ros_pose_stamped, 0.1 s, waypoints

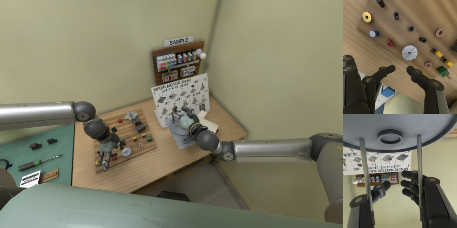R 538 20 1092, 81 52 -29, -54 84 0, 21, tips 0 -29 141, 23 13 143, 0 9 143, -23 11 143. L 347 327 934, -2 -5 -100, 90 -43 0, 24, tips 0 24 144, 23 -99 133, 0 -17 146, -23 -98 133. Base. Head 7 51. Camera 131 10 1571, 62 7 -78, 11 -99 0
right_pose: {position: {x: 0.5379, y: 0.0199, z: 1.0917}, orientation: {x: -0.227, y: 0.769, z: 0.167, w: 0.574}}
right_gripper: {position: 0.0209}
right_thumb: {thumb_x: 0.0000, thumb_y: -0.0294, thumb_z: 0.1413}
right_index: {index_x: 0.0230, index_y: 0.0125, index_z: 0.1432}
right_middle: {middle_x: 0.0000, middle_y: 0.0092, middle_z: 0.1433}
right_ring: {ring_x: -0.0230, ring_y: 0.0110, ring_z: 0.1430}
left_pose: {position: {x: 0.3467, y: 0.3265, z: 0.9343}, orientation: {x: 0.844, y: 0.536, z: -0.023, w: 0.014}}
left_gripper: {position: 0.0238}
left_thumb: {thumb_x: 0.0000, thumb_y: 0.0241, thumb_z: 0.1443}
left_index: {index_x: 0.0230, index_y: -0.0988, index_z: 0.1326}
left_middle: {middle_x: 0.0000, middle_y: -0.0174, middle_z: 0.1457}
left_ring: {ring_x: -0.0230, ring_y: -0.0981, ring_z: 0.1331}
base: {forward: 0.0000, left: 0.0000, turn_left: 0.000}
head: {pan: 0.115, tilt: 0.890}

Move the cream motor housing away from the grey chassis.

right_pose: {position: {x: 0.5129, y: 0.0584, z: 1.0536}, orientation: {x: -0.218, y: 0.769, z: 0.159, w: 0.580}}
right_gripper: {position: 0.0047}
right_thumb: {thumb_x: 0.0000, thumb_y: -0.0127, thumb_z: 0.1382}
right_index: {index_x: 0.0230, index_y: -0.0003, index_z: 0.1392}
right_middle: {middle_x: 0.0000, middle_y: -0.0004, middle_z: 0.1406}
right_ring: {ring_x: -0.0230, ring_y: 0.0032, ring_z: 0.1407}
left_pose: {position: {x: 0.3167, y: 0.3907, z: 0.9276}, orientation: {x: 0.842, y: 0.539, z: -0.013, w: 0.001}}
left_gripper: {position: 0.0277}
left_thumb: {thumb_x: 0.0000, thumb_y: 0.0240, thumb_z: 0.1443}
left_index: {index_x: 0.0230, index_y: -0.1028, index_z: 0.1286}
left_middle: {middle_x: 0.0000, middle_y: -0.0222, middle_z: 0.1462}
left_ring: {ring_x: -0.0230, ring_y: -0.1022, ring_z: 0.1286}
base: {forward: 0.0001, left: 0.0000, turn_left: -0.001}
head: {pan: 0.111, tilt: 0.890}
